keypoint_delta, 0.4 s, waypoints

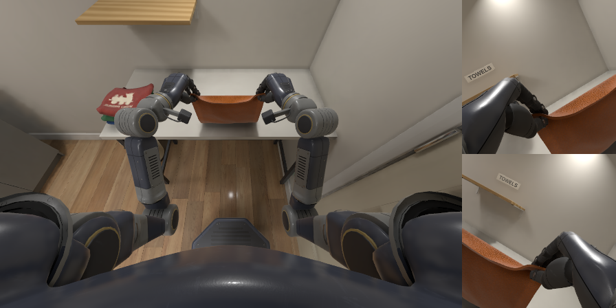R 100 353 441, -33 75 58, -13 -64 76, 0, tips 15 36 126, 20 51 126, 2 51 127, -12 46 122, -28 88 110. L -121 353 442, 33 75 57, -13 64 -76, 0, tips 15 -36 124, 22 -47 125, 7 -48 126, -12 -47 122, -28 -72 109. Base. Head 0 60. Camera 584, 0 87 50, 100 0 0

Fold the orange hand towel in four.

R500511539500498502500498502t504533485i499481491m502489494r500500500l500503499 L500512538500496504500496504t503472488i497515492m498509495r500500499l500502500 B500500500 E500499
